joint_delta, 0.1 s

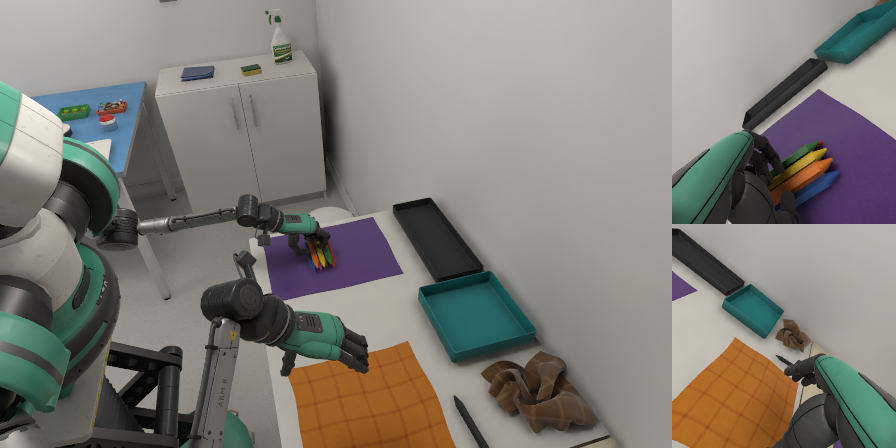R joints 54 50 -44 134 42 -98 60, 444 -143 204, 0 0 -100, 100 0 0, 96, tips 15 -12 123, 21 106 124, 4 106 125, -13 107 122, -28 104 102. L joints -2 36 0 113 21 -49 18, 510 318 22, 26 0 -97, -97 -1 -26, 12, tips 18 -28 107, 17 -66 108, 6 -44 74, -10 -41 63, -22 -40 58. Torso joints 237. Base. Camera 403 -542 802, 15 77 -63, 97 -24 -5

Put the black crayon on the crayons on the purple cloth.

L501502502504502495501499i500500500m500500500r500500501l500500500
